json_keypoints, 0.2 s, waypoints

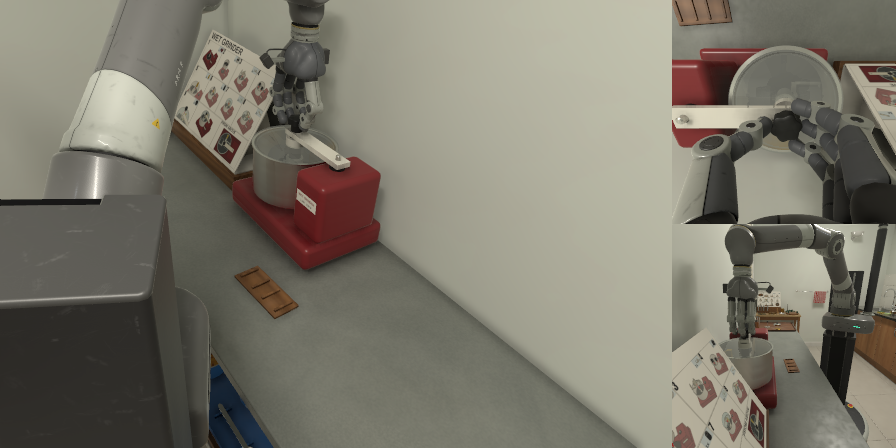R 676 -303 268, 0 0 -100, 92 40 0, 37, tips 0 -28 175, 30 17 175, 0 32 178, -30 18 175. Base. Camera -336 -137 691, 79 -23 -57, -20 -97 12
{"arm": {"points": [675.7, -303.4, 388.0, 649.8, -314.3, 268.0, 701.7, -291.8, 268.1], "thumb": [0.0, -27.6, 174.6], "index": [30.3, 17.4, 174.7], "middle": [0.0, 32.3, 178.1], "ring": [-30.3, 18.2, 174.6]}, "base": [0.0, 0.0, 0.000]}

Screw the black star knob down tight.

{"arm": {"points": [677.7, -302.6, 388.9, 657.1, -302.0, 268.8, 698.7, -302.5, 268.9], "thumb": [0.0, -1.3, 164.1], "index": [30.3, 10.4, 173.2], "middle": [0.0, 9.3, 172.1], "ring": [-30.3, 11.4, 173.1]}}
